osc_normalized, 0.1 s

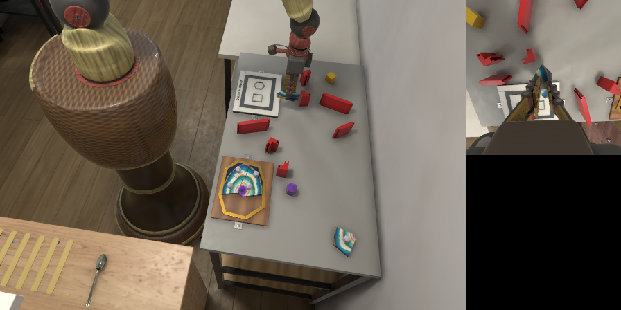R 597 96 953, 1 1 -100, -17 -99 -1, 15. Base. Camera 398 -677 1792, 0 51 -86, 100 1 0

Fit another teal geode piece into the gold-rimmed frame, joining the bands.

[-0.048, -0.144, -0.001, 0.000, -0.003, 0.080, 1.00, 0.000, 0.000, 0.000]
